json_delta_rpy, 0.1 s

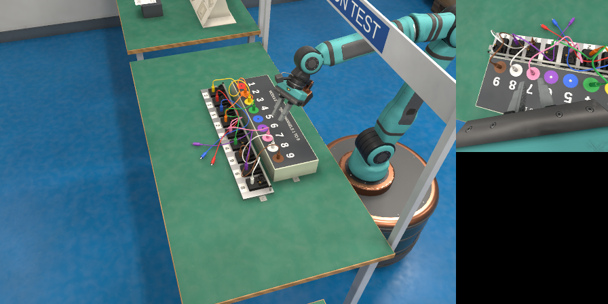R 553 74 958, 47 26 -84, 50 -87 1, 24. Base. Camera 925 1175 1962, -11 -68 -72, -99 17 0

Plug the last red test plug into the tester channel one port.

{"arm": {"position": {"x": 8.7, "y": 4.8, "z": 8.9}, "rotation": {"roll": -1.6, "pitch": -2.3, "yaw": 5.1}}}
